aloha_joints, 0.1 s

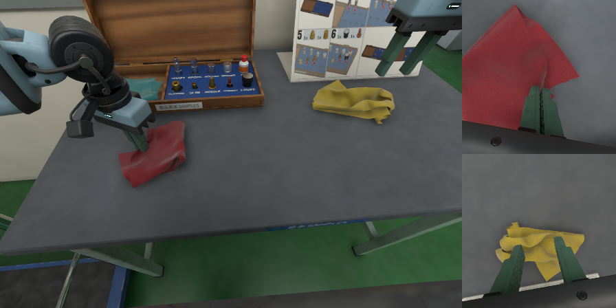R joints 151 50 -100 83 -76 101 -147, 572 -352 152, 0 -1 -100, 0 100 -1, 40. L joints 137 40 -101 103 -80 83 -145, 524 178 15, -2 -4 -100, 45 89 -4, 2. Torso joints 263. Base. Head -4 53. Camera 230 -5 354, 60 -4 -80, -7 -100 0
[2.390, 0.696, -1.755, 1.796, -1.403, 1.455, -2.528, 0.02, 2.632, 0.872, -1.750, 1.443, -1.320, 1.770, -2.568, 0.36, 0.263, 0.000, 0.000, 0.000, -0.069, 0.926]

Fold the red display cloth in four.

[2.393, 0.689, -1.753, 1.792, -1.392, 1.463, -2.518, 0.02, 2.630, 0.871, -1.748, 1.439, -1.309, 1.773, -2.559, 0.36, 0.263, 0.000, 0.000, 0.000, -0.069, 0.926]
